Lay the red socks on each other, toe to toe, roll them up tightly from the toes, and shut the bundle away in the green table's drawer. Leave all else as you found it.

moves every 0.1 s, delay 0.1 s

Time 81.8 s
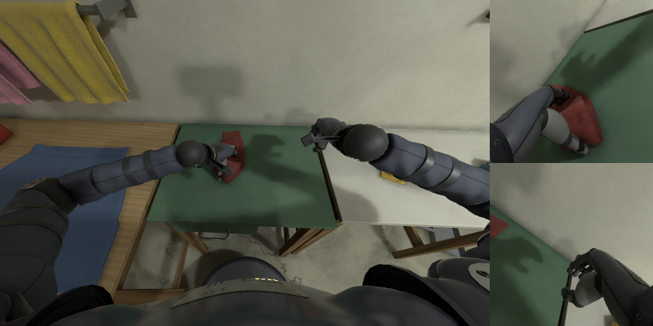C554 R558603344501597526505474597031t515524624i521570625m504570625r488571622l473573610e628575272 L485632340504600506448507415095t515508624i521399625m504397625r487398622l472398604e394587287 E497554

Lt501465502i500517503m500509501r500505500l500504502
L499501499t502455498i499523502m500512501
Lt502463496r500502500l500502501
Lt502479495i500512498m500510499r500504500l500504502
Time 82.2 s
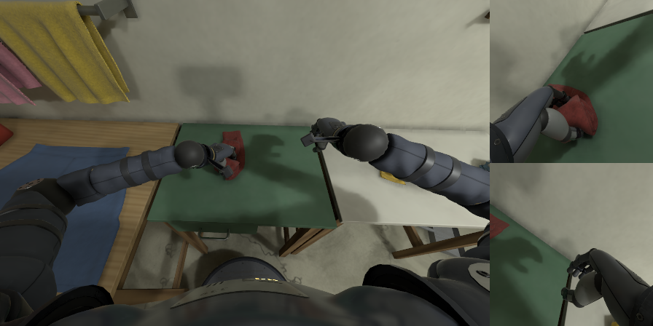C554 R558603344501597526505474597031t515524624i521570625m504570625r488571622l473573610e628575272 L484632340504600506448507415038t516468625i520421628m504408626r487403622l472402606e394587287 E497554

L500501500t501490494i500515495m500518498r500512500l501511504
Lt500494497i500518496m500523498r500520500l501518503
Lt499501500i500511498m500516499r500525500l500524502
Lt499506502i501502500m500505500r500514500l500515500
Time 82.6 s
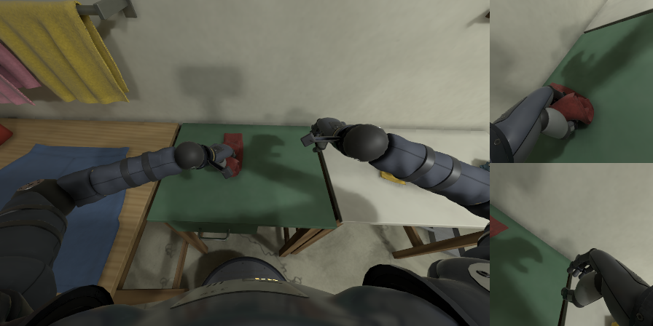C554 R558603344501597526505474597031t515524624i521570625m504570625r488571622l473573610e628575272 L484632340504600507448508415014t516462621i520435625m504430624r487426622l472425610e394587287 E497554

L500500499500500499500t499519504i501488501m500490501r500497501l499497501
L499500498t499517503i500490501m500494501r500495500l500494500
L499500498501500500500t499525502i500482501m500487501r500487499l500486499
L498501498501500500500t499512500i500495500m500499500r500499499l501498499
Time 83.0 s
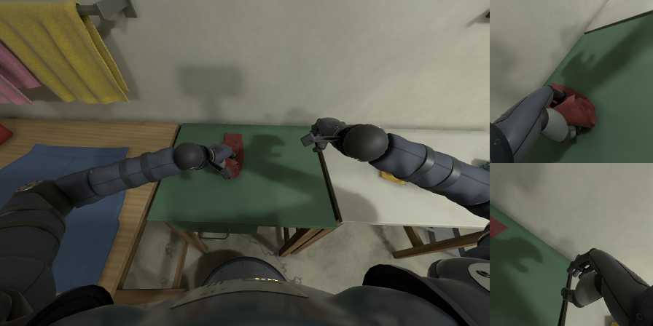C554 R558603344501597526504474597031t515524624i521570625m504570625r488571622l473573610e628575272 L484632339505600508448509415047t515482625i521421626m504419626r487419622l472417610e393587286 E497554

L498501498t499518500i500490500m500492500r500492500l500492499
L498502498t500509499i500499499m500499499r500499500l500499500
L498502498501500499500t500513499i500495500m500495500r500495500l501497500
L498502498t500506499i500501500m500501500r500500499l500501500
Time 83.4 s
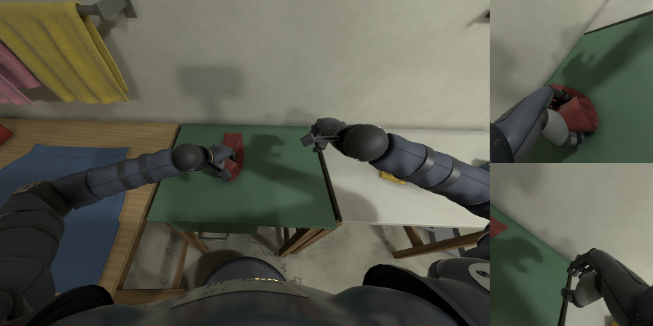C554 R558603344501597526505474597031t515524624i521570625m504570625r488571622l473573610e628575272 L484632339505600508448510415059t515490624i521417625m504416625r487416622l472414609e392587285 E497554

L498502498
L498502498501500500500t500493501i500503500r500506500l500505500
L498502497t501474498i500512499m500506499
L498502497502500499500t503456490i500521497m500511498r500505500l500504500
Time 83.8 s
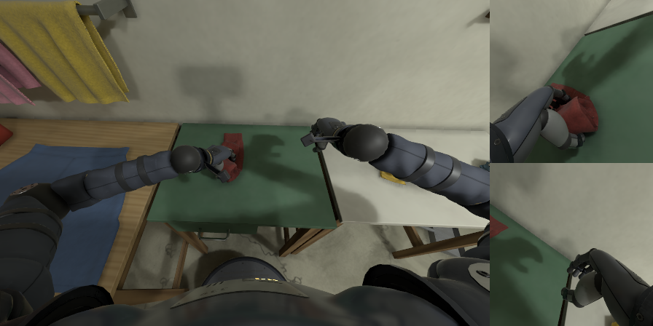C554 R558603344501597526505474597031t515524624i521570625m504570625r488571622l473573610e628575272 L483632338506599509447511416053t515487624i521420626m504418625r487419621l473418609e391587284 E497554

Lt505452483i499525494m500515496r500505500l500504500
L499501499502500499500t504467486i499521494m500516497r500510500l500510500
L499500498t501487496i500514497m500511499r500512500l500512500
L499500498502500499500t501492497i500513497m501507500r500509500l500509500
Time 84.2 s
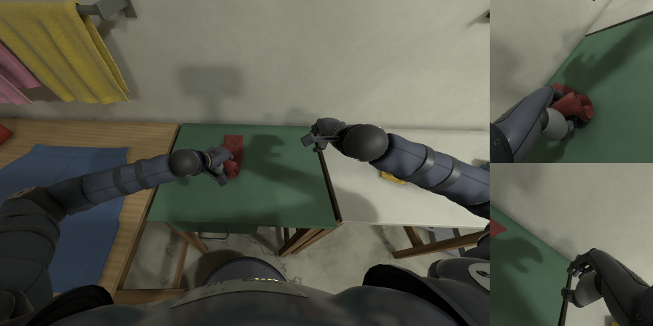C554 R558603344501597526505474597031t515524624i521570625m504570625r488571622l473573610e628575272 L483632337507599511448513416009t517456618i520433624m504432623r487429622l472427610e390588282 E497554

L499499498502500498500t499503501i500506499m501502500r500502500l500502500
L498500497503500498500t498513504i500501500m500500501
L498500498504500497500t498517505i500498501m500498501l500498500
L498500497505500497500t499507503i500498501r500504500l500504500
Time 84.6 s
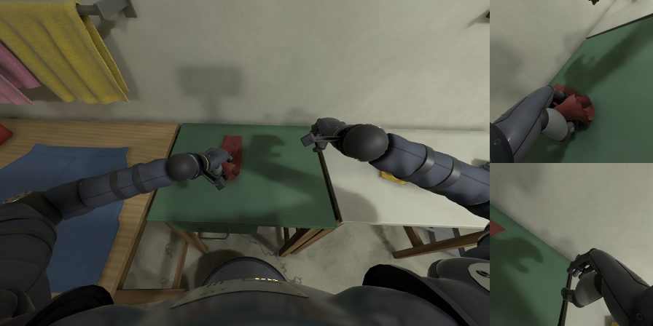C554 R558603344501597526505474597031t515524624i521570625m504570625r488571622l473573610e628575272 L482632336510598516448519417020t516468622i521433625m504432625r487431622l472429610e389589279 E497554

L498500497505500497500t500492499i500503500m500501500
L498501497504500498500t502477492i500512496m500506498
L498501498504500498500t504465483i499520493m500511496r500502500
L499501498504500497500t505465480i499521492m500512496r500503500l500502500
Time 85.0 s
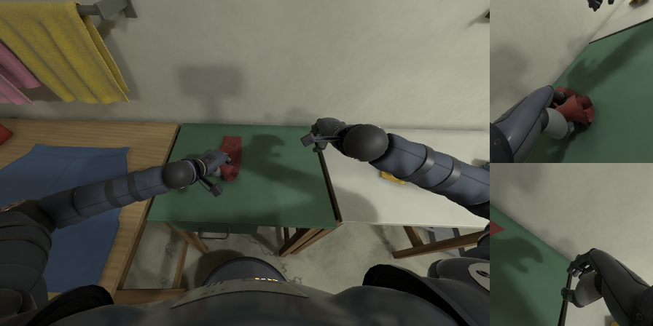C554 R558603344501597526504474597031t515524624i521570625m504570625r488571622l473573610e628575272 L482632335514596523449526418009t516459621i521436624m504435624r487435622l472434610e387591275 E497554

L499501497504500497500t505469482
L499501497504500498500t505469482i500521492
L498500498504500498500t505468481i500523491m501511496r500503500l500502500
L498501498503500498500l500502500
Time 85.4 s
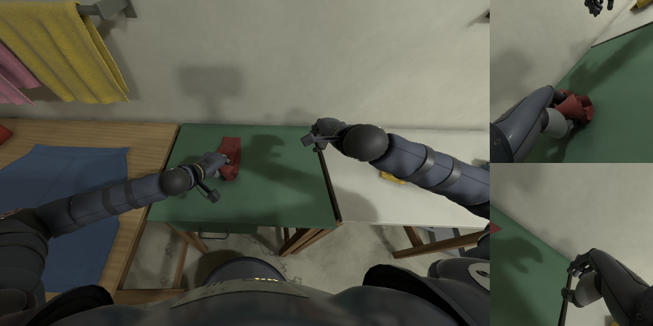C554 R558603344501597526505474597031t515524624i521570625m504570625r488571622l473573610e628575272 L481632334518594528450533420007t516458621i522435625m504435624r487437622l472436610e385593271 E497554

L499501498503499498500i498524491m501512496l500502500
L500500498503500498500t504468480r500503499
L499498499l500501500
L499497500t505467480i500525490m500512495l500501500
